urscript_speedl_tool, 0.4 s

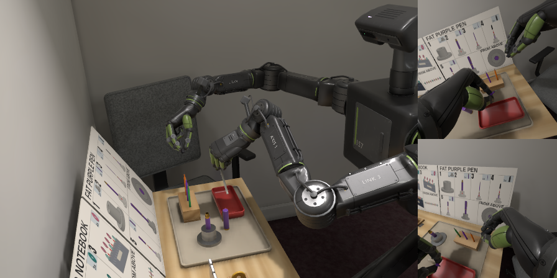R -120 545 1186, 13 78 -61, -98 0 -21, 1, tips 15 40 124, 24 56 125, 5 56 125, -10 43 56, -22 42 51. L -8 580 1102, -15 94 30, 95 6 31, 0, tips 15 -37 124, 16 -54 125, 6 -45 63, -10 -42 56, -22 -42 51. Base. Camera 723, -3 41 91, 100 7 0

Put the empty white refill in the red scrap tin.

speedl(in_tool([0.000, 0.000, 0.000, 0.00, 0.00, 0.00]), a=5) # right
rq_move(255) # right
set_thumb([0.000, 0.000, 0.000]) # right
set_index([0.000, 0.000, 0.000]) # right
set_middle([0.000, 0.000, 0.000]) # right
set_ring([0.000, 0.000, 0.000]) # right
set_little([0.000, 0.000, 0.000]) # right
speedl(in_tool([0.016, 0.040, 0.127, -0.12, -0.63, 0.17]), a=5) # left
rq_move(255) # left
set_thumb([0.000, 0.000, 0.000]) # left
set_index([0.000, 0.000, 0.000]) # left
set_middle([0.000, 0.000, 0.000]) # left
set_ring([0.000, 0.000, 0.000]) # left
set_little([0.000, 0.000, 0.000]) # left
set_base([0.000, 0.000, 0.000])
